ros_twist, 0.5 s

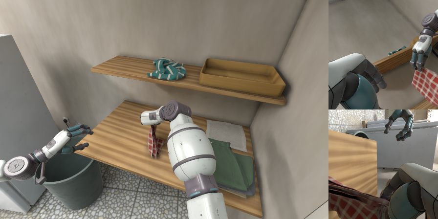R 843 -126 987, 74 27 -62, -38 93 -4, 1, tips 23 49 152, 30 70 154, 6 71 154. L 636 132 946, 81 -33 -49, -46 18 -87, 49, tips 21 -23 153, 30 -93 154, 6 -93 154. Base. Camera 246 -393 1504, 78 26 -57, 33 -94 2

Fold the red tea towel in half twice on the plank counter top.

right_twist: {linear: {x: -0.032, y: 0.058, z: -0.059}, angular: {x: -0.07, y: -0.03, z: 0.07}}
right_gripper: {position: 0.000}
right_thumb: {thumb_x: 0.000, thumb_y: 0.000, thumb_z: 0.000}
right_index: {index_x: 0.000, index_y: 0.000, index_z: 0.000}
right_middle: {middle_x: 0.000, middle_y: 0.000, middle_z: 0.000}
left_twist: {linear: {x: 0.000, y: 0.000, z: 0.000}, angular: {x: 0.00, y: 0.00, z: 0.00}}
left_gripper: {position: 0.049}
left_thumb: {thumb_x: 0.000, thumb_y: 0.000, thumb_z: 0.000}
left_index: {index_x: 0.000, index_y: 0.000, index_z: 0.000}
left_middle: {middle_x: 0.000, middle_y: 0.000, middle_z: 0.000}
cmd_vel: {linear: {x: 0.000, y: 0.000}, angular: {z: 0.000}}
